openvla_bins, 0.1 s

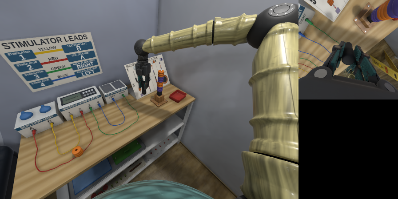R -36 -96 728, 0 77 64, 91 27 -33, 28. Head -9 40. Camera 617, 0 -76 -65

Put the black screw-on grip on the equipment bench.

127 145 142 129 132 130 43 128 128
